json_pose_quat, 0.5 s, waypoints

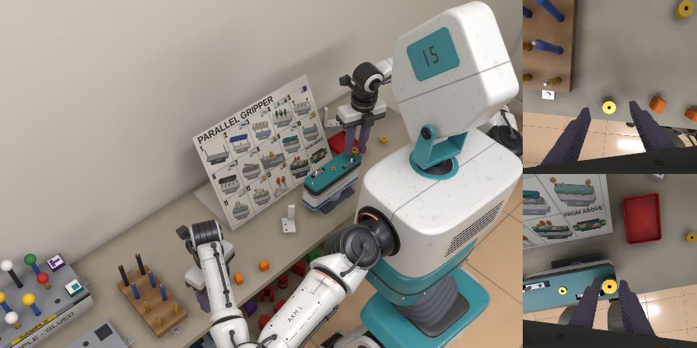R 380 -117 991, -1 0 -100, -25 -97 0, 31. L 275 450 896, 0 -1 -100, 33 -94 1, 67. Base. Camera -320 747 2070, 54 -40 -74, -60 -80 0
{"right": {"position": [0.380, -0.117, 0.991], "rotation": [0.001, -0.992, 0.126, 0.003], "gripper": 0.031}, "left": {"position": [0.275, 0.450, 0.896], "rotation": [0.004, 0.986, 0.168, -0.001], "gripper": 0.067}, "base": [0.000, 0.000, 0.000]}

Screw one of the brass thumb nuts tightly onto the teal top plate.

{"right": {"rotation": [0.000, -0.895, -0.445, 0.000]}, "left": {"position": [0.275, 0.450, 0.897]}}
